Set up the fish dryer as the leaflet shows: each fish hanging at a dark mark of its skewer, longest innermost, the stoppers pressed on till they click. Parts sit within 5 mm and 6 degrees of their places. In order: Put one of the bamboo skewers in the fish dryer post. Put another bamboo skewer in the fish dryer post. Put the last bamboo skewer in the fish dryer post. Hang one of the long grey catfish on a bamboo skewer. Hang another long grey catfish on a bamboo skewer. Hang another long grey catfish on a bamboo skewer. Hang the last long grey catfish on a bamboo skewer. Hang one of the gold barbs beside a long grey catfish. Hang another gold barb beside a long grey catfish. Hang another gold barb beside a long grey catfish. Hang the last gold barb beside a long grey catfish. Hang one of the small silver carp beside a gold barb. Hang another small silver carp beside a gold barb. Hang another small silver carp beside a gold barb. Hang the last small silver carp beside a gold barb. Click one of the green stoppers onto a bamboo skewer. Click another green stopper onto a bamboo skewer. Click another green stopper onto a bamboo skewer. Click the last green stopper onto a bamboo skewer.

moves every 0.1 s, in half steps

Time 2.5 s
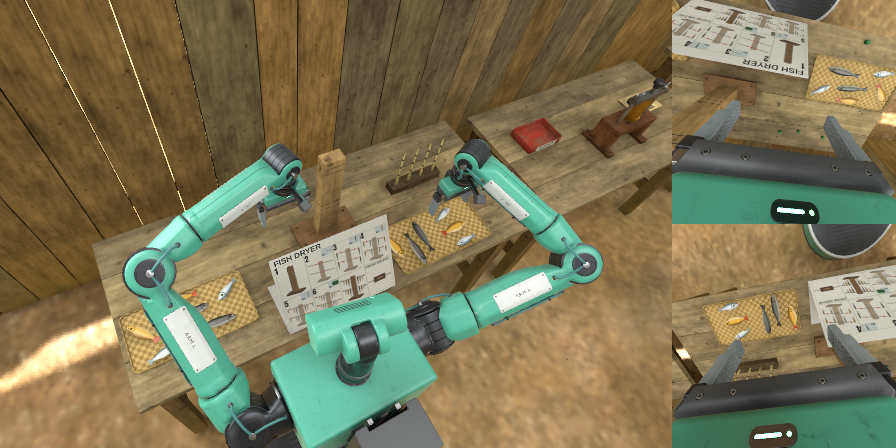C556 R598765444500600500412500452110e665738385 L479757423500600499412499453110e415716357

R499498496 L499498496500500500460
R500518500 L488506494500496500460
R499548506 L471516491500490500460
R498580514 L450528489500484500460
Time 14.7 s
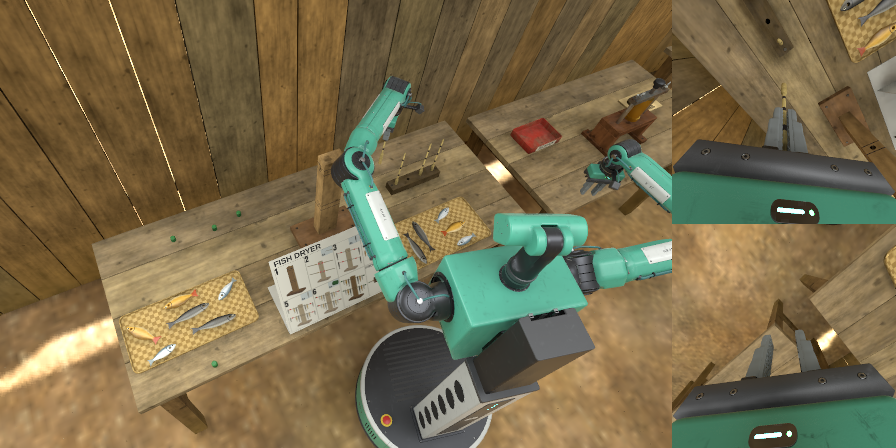C556 R747809499500600500400500506030e785752413 L563797540500600499471499404005e525741455

hold
hold
hold
B502502504
B506507514
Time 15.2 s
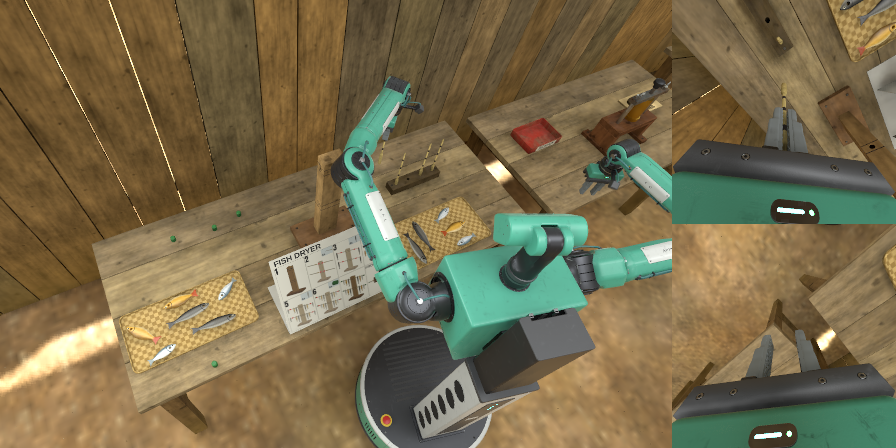C556 R746809500499600500400499505030e785752414 L562796540500600499472499404005e525741455

R496496498 B513513529
B519520543
B524527555
B527532565
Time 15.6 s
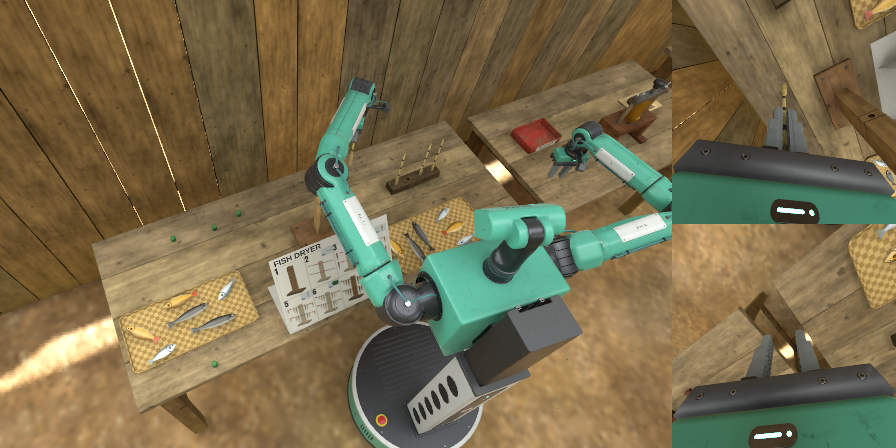C556 R716809520499600500400499492030e769753436 L528797535500600499485499401005e506742447

B530535572
B531537576
B532538577
B531536574
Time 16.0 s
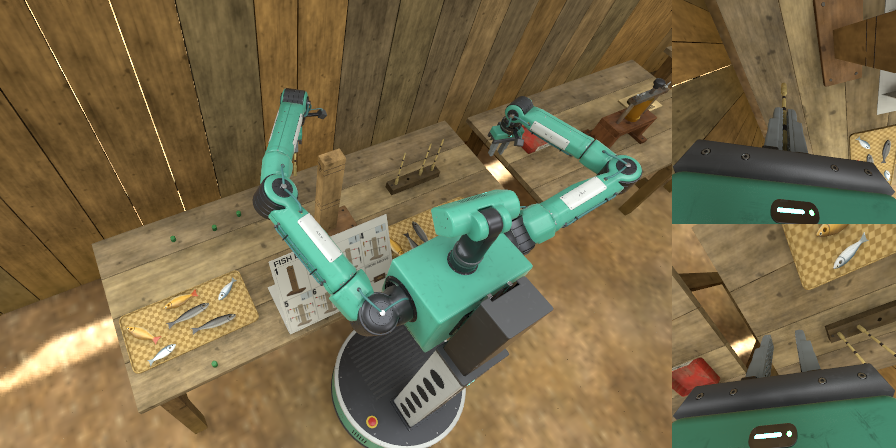C556 R662809543500600500404500470030e734753472 L475797517501600499507499400005e474741427

R502498496502500499500 B529533569
B525529561
B520524550
B515517537
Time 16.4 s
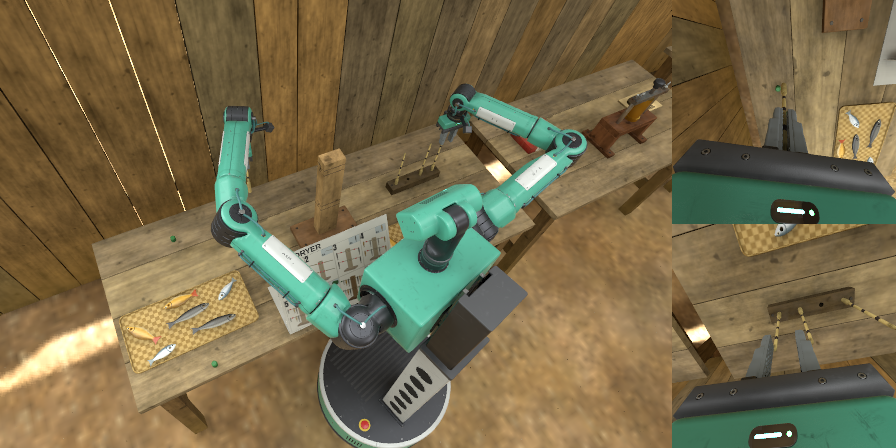C556 R623809552501600500410500456030e699752496 L442797498501600499522499402005e451741405

B509510522
hold
hold
hold
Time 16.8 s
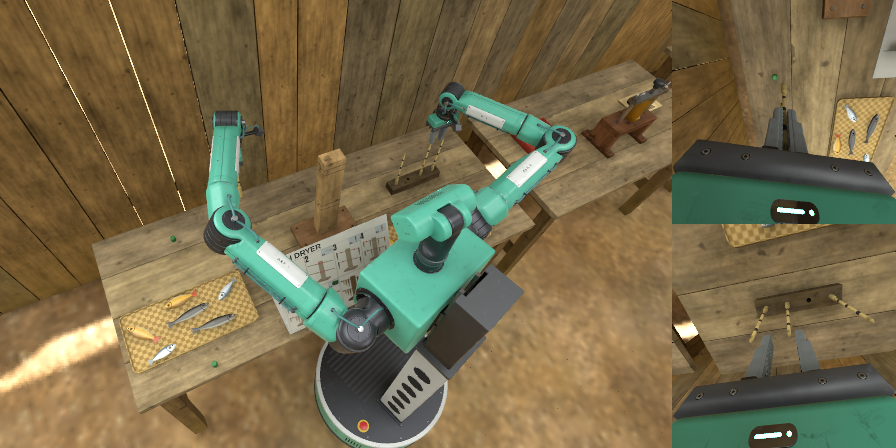C556 R614809553500600500412500453030e691752500 L435796492501600499526499403005e447741400

hold
hold
hold
hold
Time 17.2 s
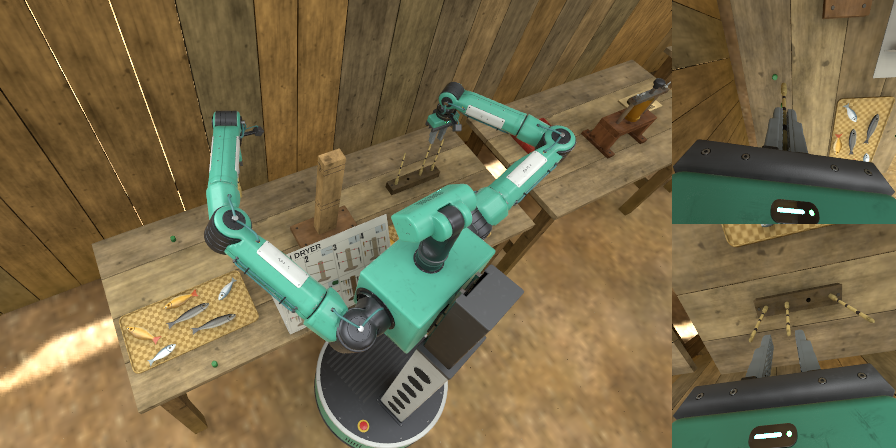C556 R613809553500600500412500453030e691753500 L434797492501600499526499403005e447741400

hold
hold
hold
R491536501
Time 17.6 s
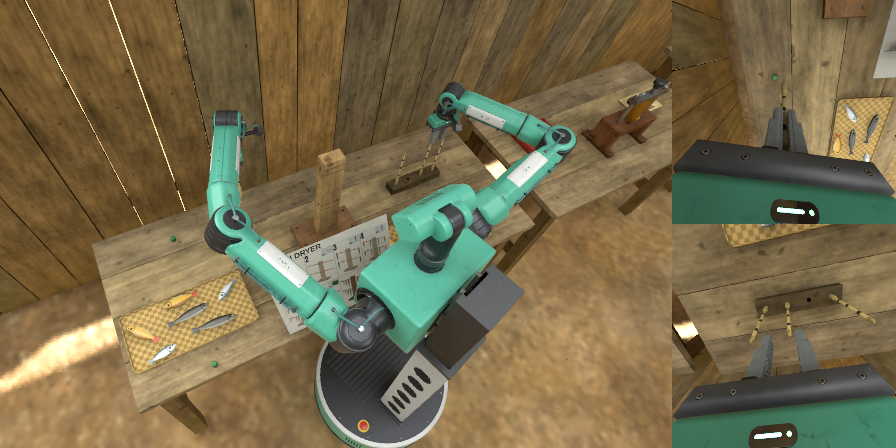C556 R613809553500600500412500453030e691752500 L435797492501600499526499403005e447741400

R484576505500498500500
R488598504
R496592501
R499566496501500502500
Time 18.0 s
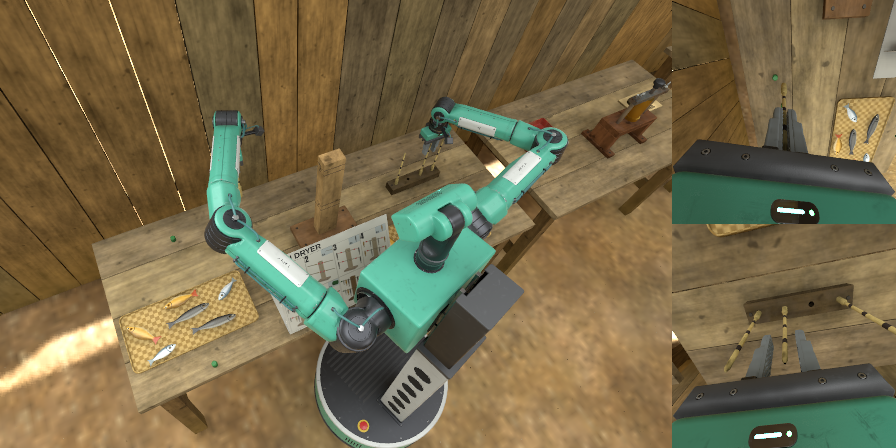C556 R611829554500600500412500452030e689759504 L435797493501600499526499403005e447741400

R501536494
R502514496
hold
hold
